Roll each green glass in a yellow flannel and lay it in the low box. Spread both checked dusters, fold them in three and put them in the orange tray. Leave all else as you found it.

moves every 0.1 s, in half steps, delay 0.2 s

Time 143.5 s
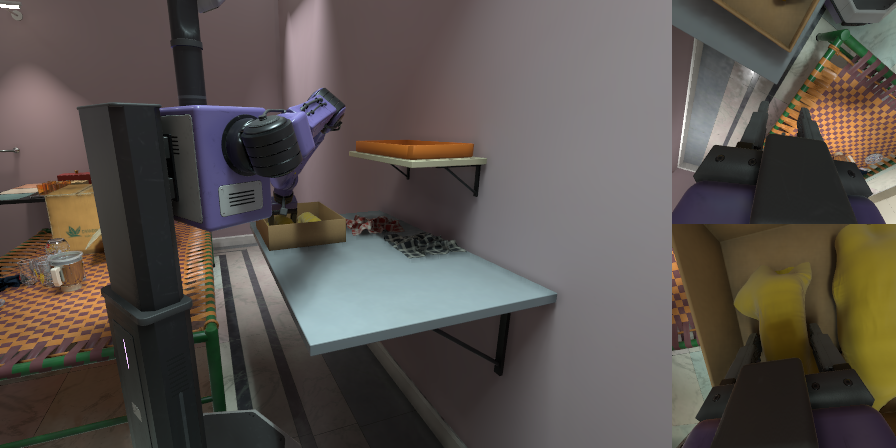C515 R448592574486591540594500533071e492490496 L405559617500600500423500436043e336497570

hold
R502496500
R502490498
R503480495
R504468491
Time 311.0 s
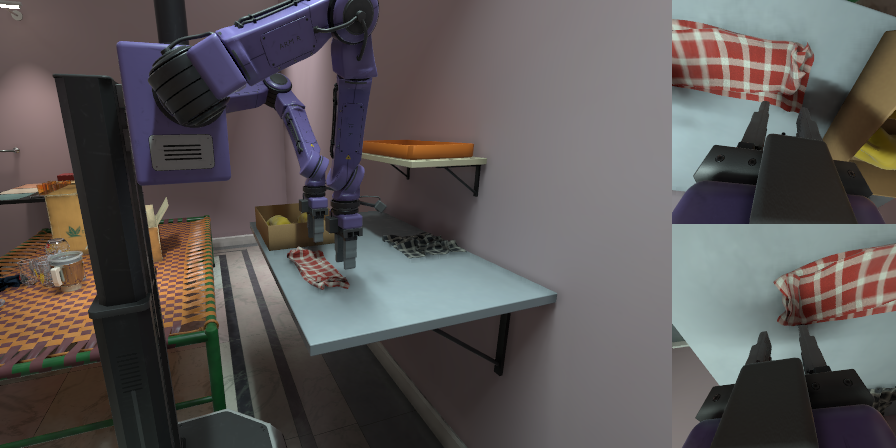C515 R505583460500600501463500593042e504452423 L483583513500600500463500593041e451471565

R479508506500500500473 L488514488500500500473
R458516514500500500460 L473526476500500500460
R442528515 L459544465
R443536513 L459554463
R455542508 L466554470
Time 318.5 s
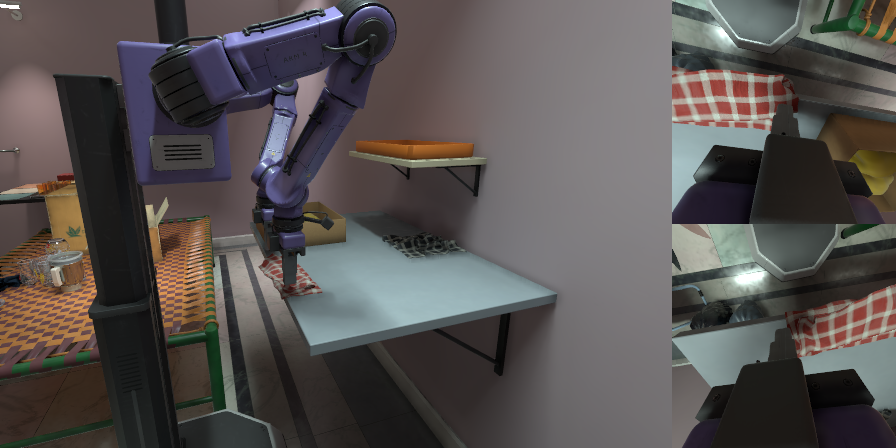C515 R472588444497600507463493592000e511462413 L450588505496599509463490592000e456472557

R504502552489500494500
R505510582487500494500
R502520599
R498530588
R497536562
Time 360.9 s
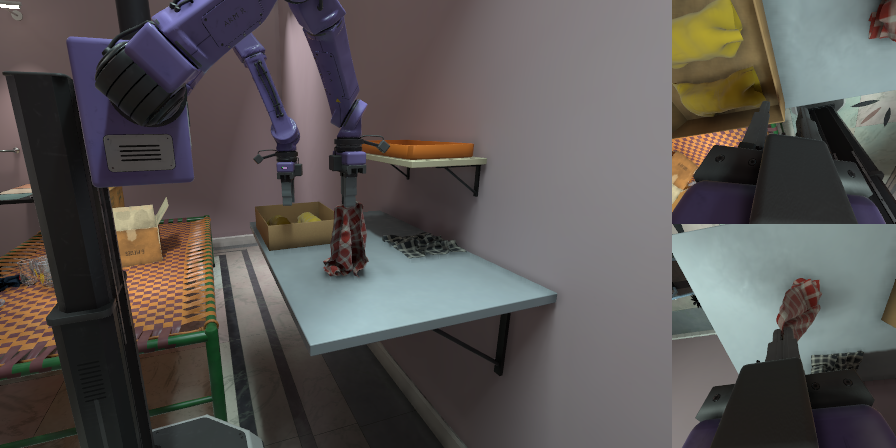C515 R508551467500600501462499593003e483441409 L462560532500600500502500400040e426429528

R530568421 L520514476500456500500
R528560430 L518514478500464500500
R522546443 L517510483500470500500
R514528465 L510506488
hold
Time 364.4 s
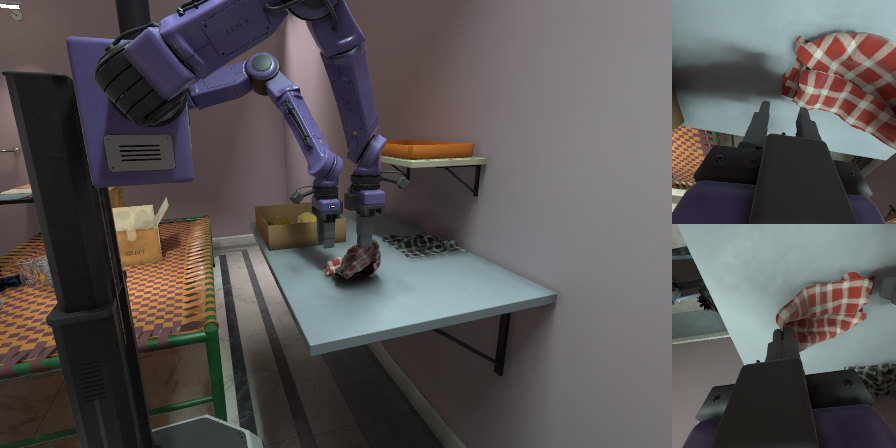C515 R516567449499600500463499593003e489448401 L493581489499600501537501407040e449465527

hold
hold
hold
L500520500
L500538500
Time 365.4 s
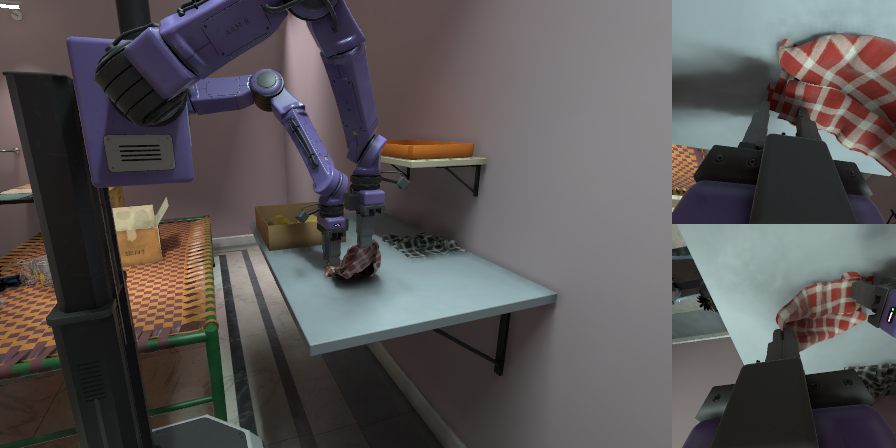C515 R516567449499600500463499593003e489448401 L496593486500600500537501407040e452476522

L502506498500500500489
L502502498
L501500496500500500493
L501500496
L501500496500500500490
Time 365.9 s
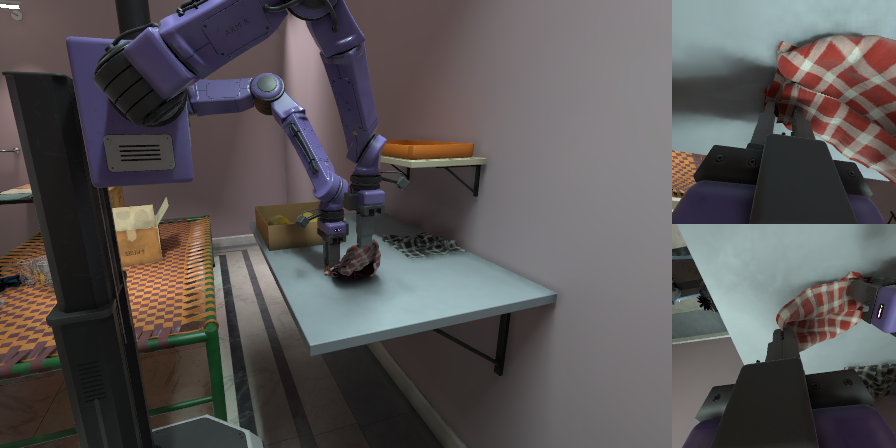C515 R516567449499600500463499593003e489448401 L496594485500600500537500407020e452478522

L501500496500500500490
L501500496500500500497
L501500496
hold
L502500498
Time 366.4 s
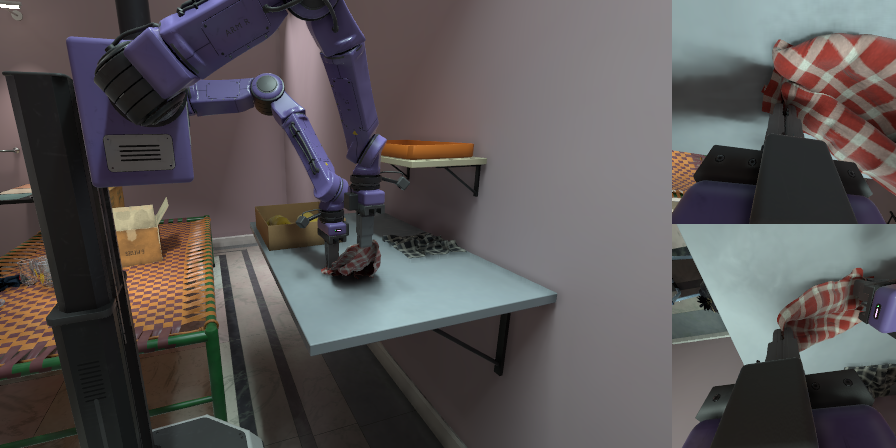C515 R516567449499600500463499593003e489448401 L496594485500600500537500407006e452478521

L500500498500500500495
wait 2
L500500500
hold
L500492500
L500484500
L496470503
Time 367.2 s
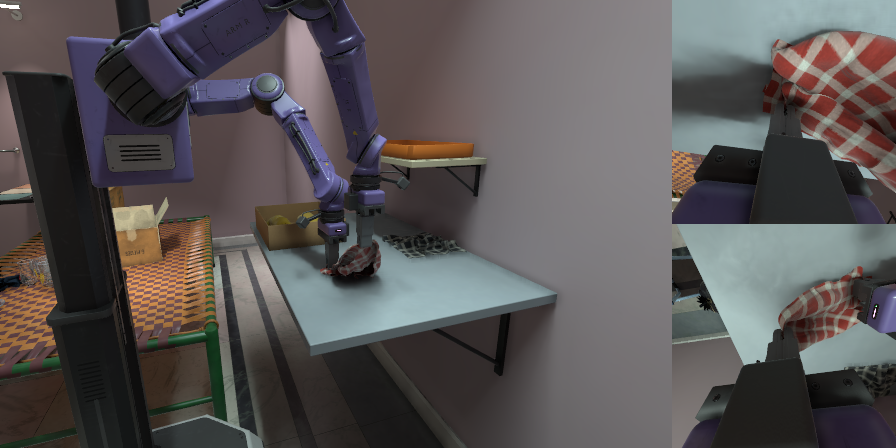C515 R516567449499600500463499593003e489448401 L496594484500600500537500407003e452478521

L492458503e493466518
L487446505
L483438507
L481440508
L483448507
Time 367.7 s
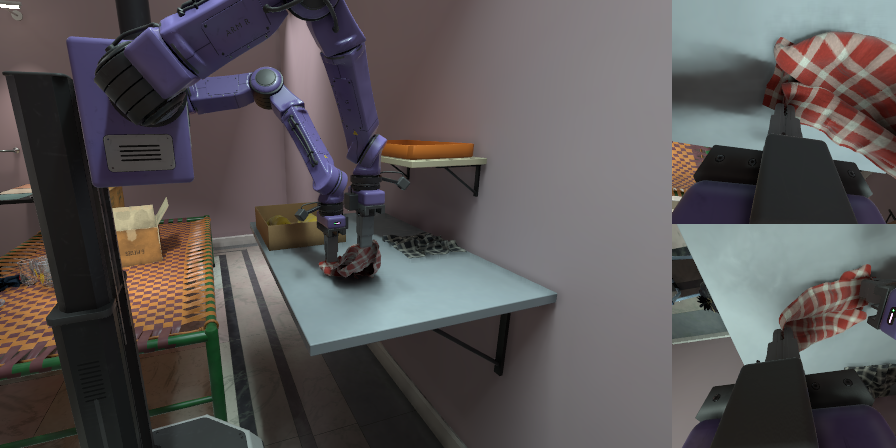C515 R516567449499600500463499593003e489448401 L495587485501600500537500407003e451470523

L487466505
hold
hold
hold
hold
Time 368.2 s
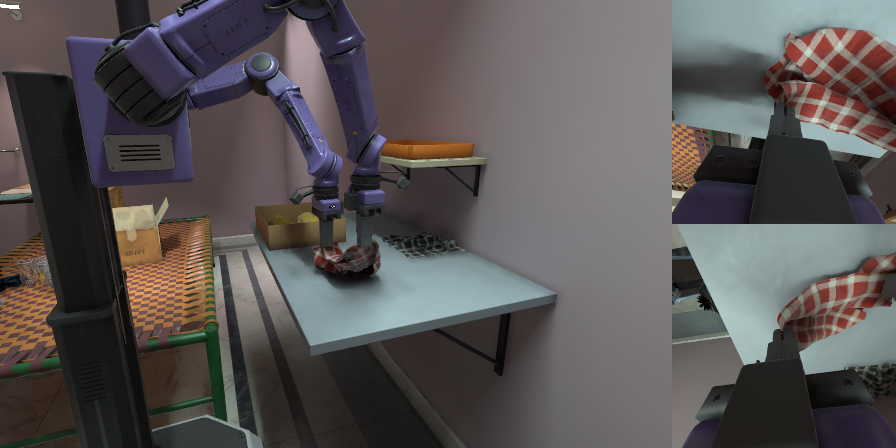C515 R516567449499600500463499593003e489448401 L492579486500600500538500407003e449464525

hold
R499490504500506500500 L499484506
R497478507500512500500 L498464513
R494458513500522500500 L496434521e478456533
R491444520500530498500 L493414530
R490432524500536500500 L494400534
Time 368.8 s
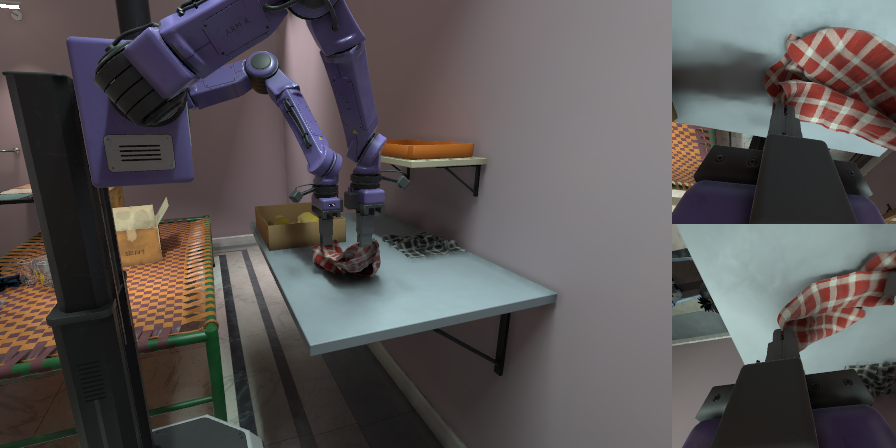C515 R516565449499600501466499594003e488446401 L492576487501600500537500407003e447460527

R491428526498538500500 L497396537
R493424528498538500500 L499396539
R495420529498536500500 L503398540e455452543
R500416533500536500500 L508398543
R503412536500536500500 L513400546
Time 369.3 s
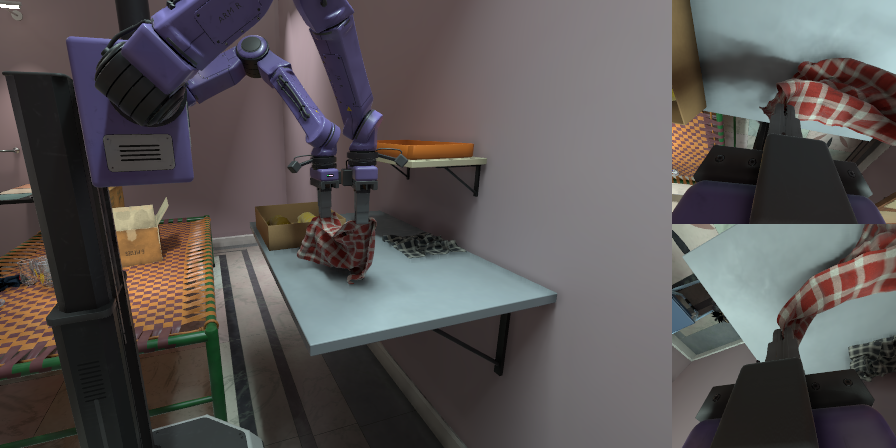C515 R514551454500600500491500600003e481437403 L492556494501600500537500407003e439448535

R505412540500538500500 L517400548
R509412539500536500500 L521402547
R511414539500534500500 L525402548e466478527
R515414538500532500500 L528404550
R522414541500530500500 L532408551
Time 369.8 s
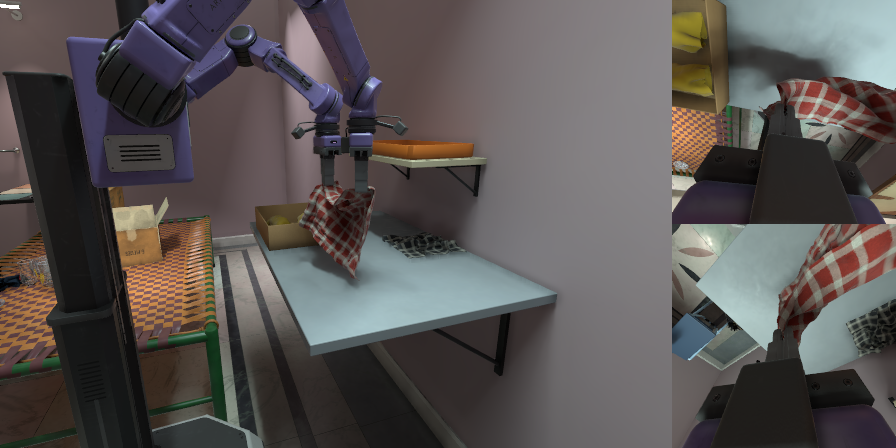C515 R515535461500600500514500599003e475431405 L494537502501600500537500407003e432442541

R526418540500528502500 L534412551
R525430536500524500500 L533426545
R521446527500520500500 L529442535
R513468516 L518466521
L510482510
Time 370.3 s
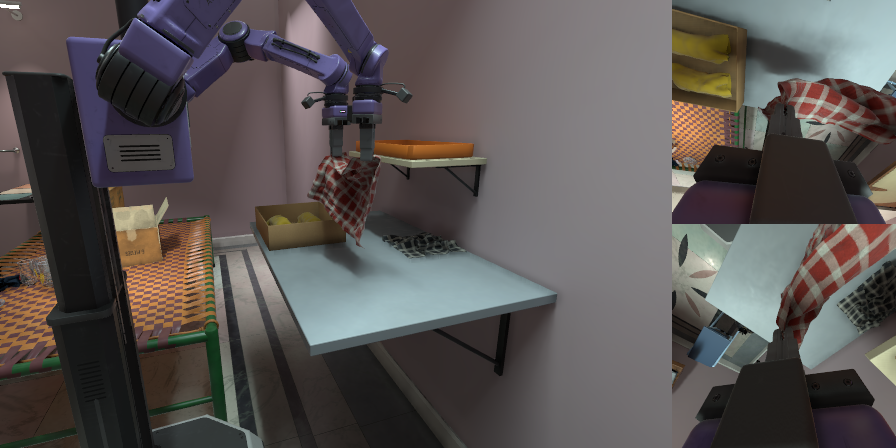C515 R519517469500600500536500593003e471428410 L501518513500600500538500407003e427438544

hold
hold
R500500500
hold
hold
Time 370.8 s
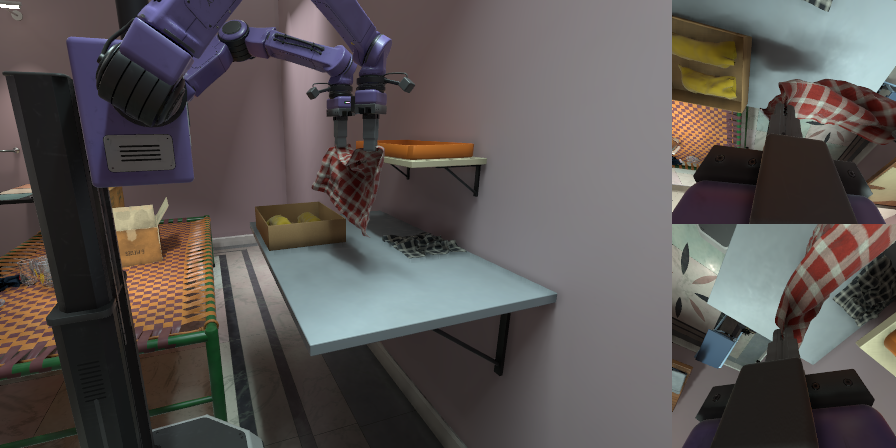C515 R520514471500600500539500592003e470428411 L503514515500600500538500407003e427438544

hold
hold
hold
hold
hold
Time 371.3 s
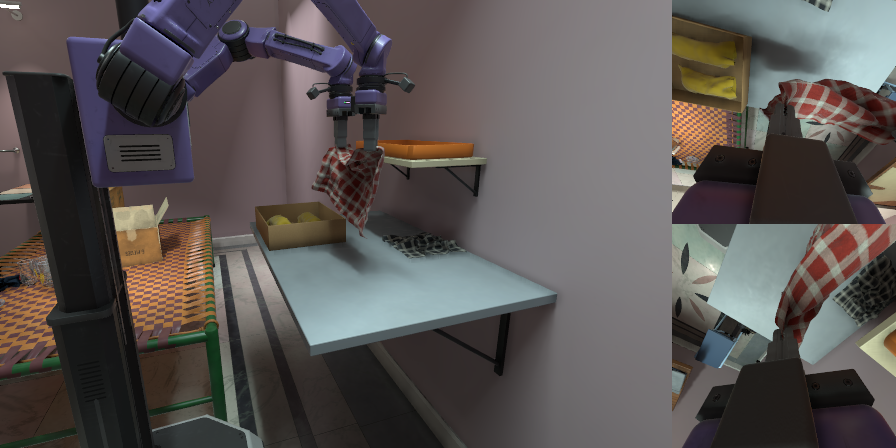C515 R520514471500600500539500592003e470428411 L503514515500600500538500407003e427438544

hold
hold
hold
hold
hold
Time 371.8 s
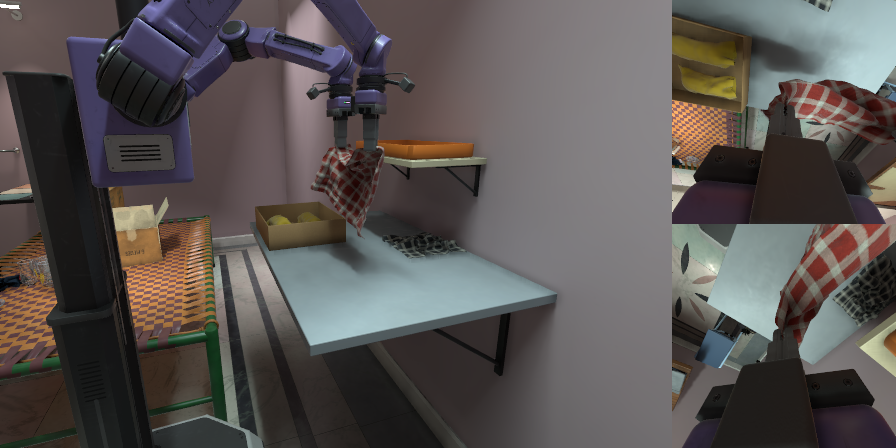C515 R520514471500600500539500592003e470428411 L503514515500600500538500407003e427438544

hold
hold
hold
hold
hold
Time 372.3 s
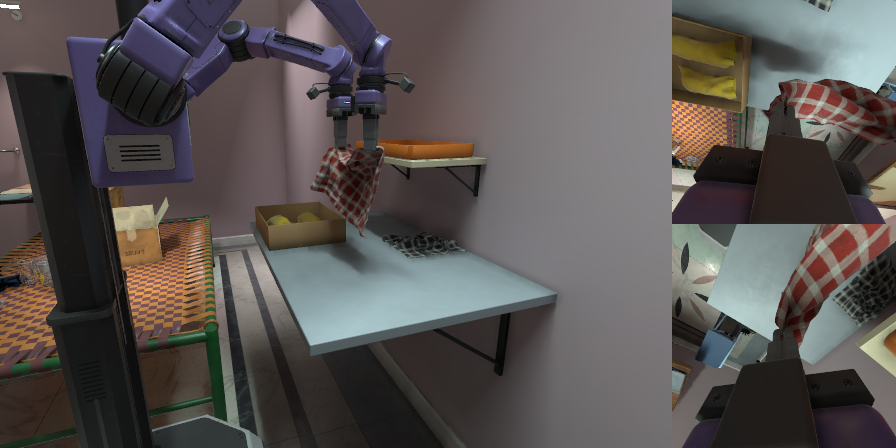C515 R520514471500600500539500592003e470428411 L503514515500600500538500407003e427438544

hold
R513508506 L511508506
R527518513 L525520514e521524504
R542534521 L541534523
R551546525 L552546529
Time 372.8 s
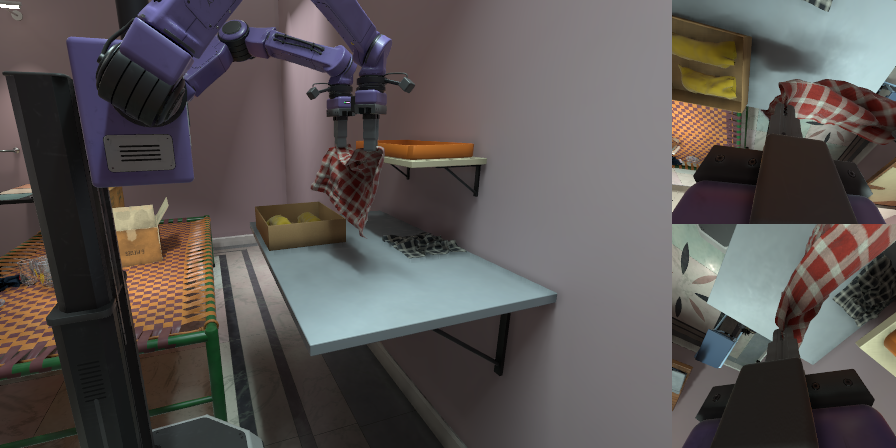C515 R521515471500600500539500592003e472429412 L503515515500600500538500407003e428439544

R547554522 L546554526
R534558516 L534558516
R516558507 L519558505
R504558501 L510558498
R491558496 L496560491
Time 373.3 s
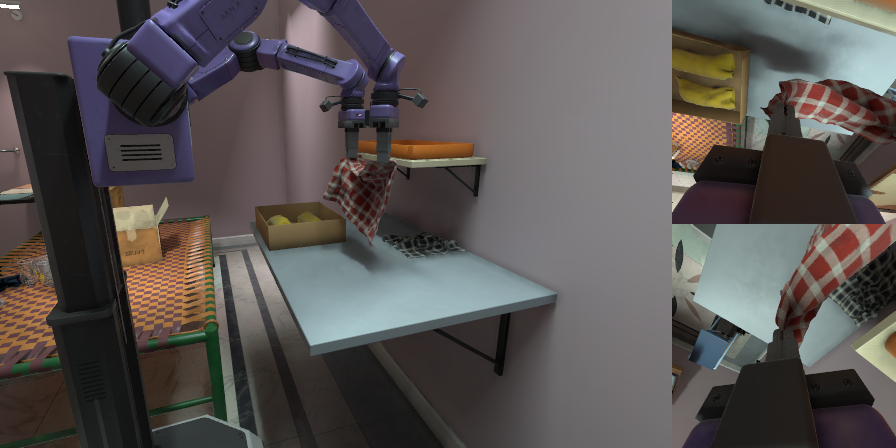C515 R530525476499600500539500592003e478438418 L512525520500600500538500407003e435447543

R478562492 L483564487e507520507
R463564487 L468570481
R450568481 L455574478
R438570475 L444580474
R432574472 L438584471
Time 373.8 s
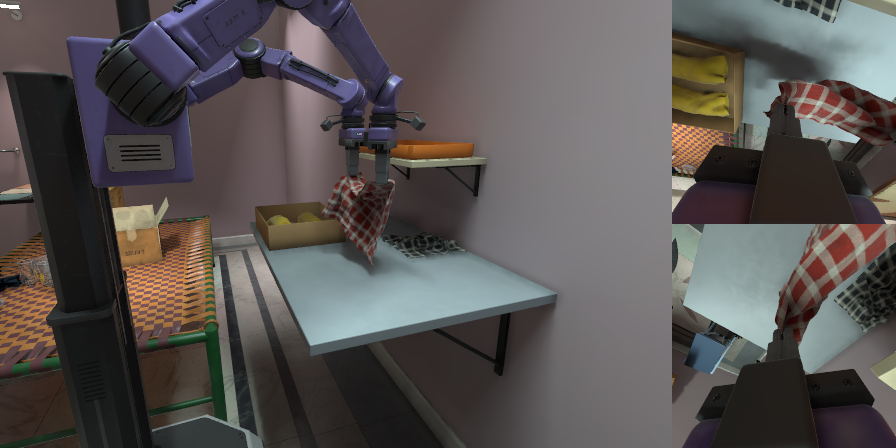C515 R527537474500600500539500592003e479440419 L510538518500600500538500407003e436451544

R429576470 L435590467e503510506
R430576472 L433590468
R430572472 L431592468
R427568471 L431592470
R427564471 L431590468
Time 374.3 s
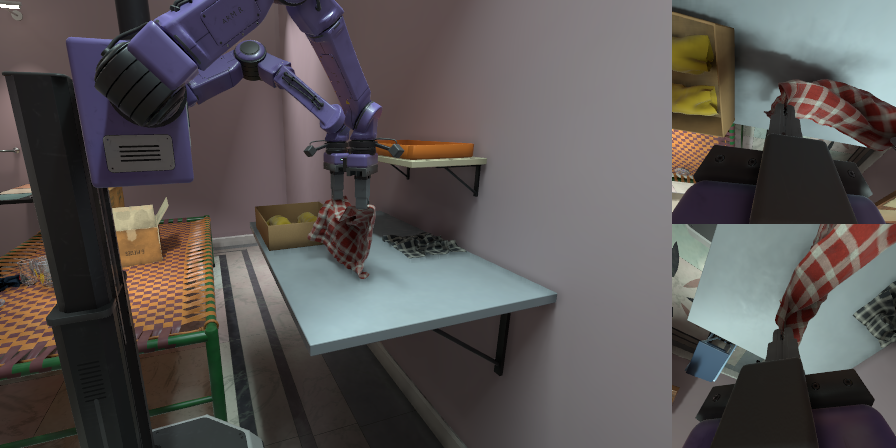C515 R513553469500600500539500592003e478439420 L497556512500600501538500407003e437452544

R429560470 L435590469e521522480
R436556473 L440586470e524526477
R443554476 L444584474
R447550479 L451580477
R452548480 L455576478
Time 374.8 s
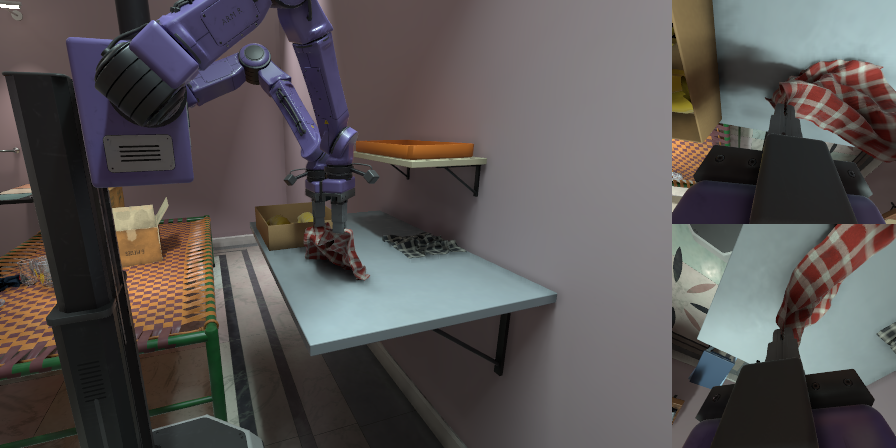C515 R499565463500600500539500592003e476439425 L484574506500600501538500407003e442456540

R460538483 L464564482
R471530487 L473550487500500500521
R484516493 L483528497
R491508498 L489514508500500500532
L491502518e495500515
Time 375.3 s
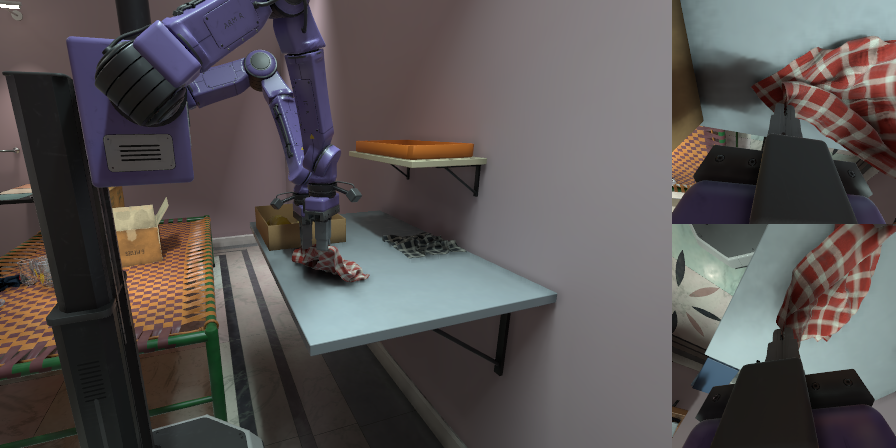C515 R491574460500600500539500592003e475442431 L476588502500600500538500407023e446461533

L491494520
L493476518
L496456511500502500500
L506432509500510500500
L514416508500520500500
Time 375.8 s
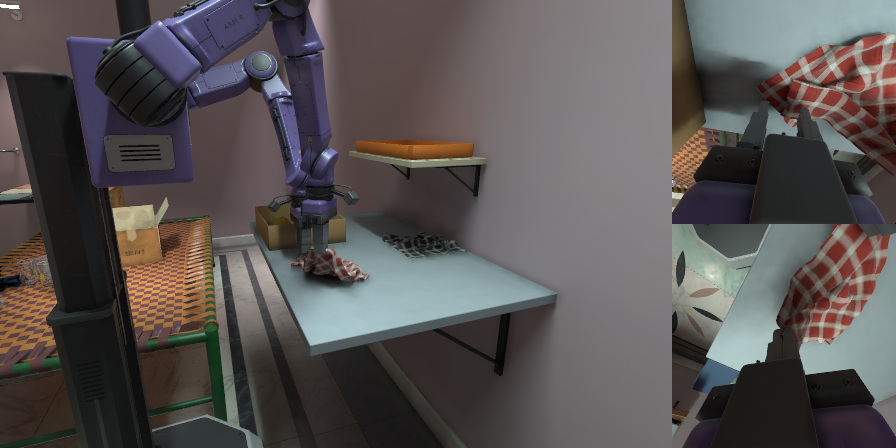C515 R490574460500600500539500592003e475442431 L475587505500600500537500407042e444459536

L524412510500530500500e460464548
L531418513500538500500
L533436514500540500500
R500500500 L533452514500538500500
L522474508500526502500
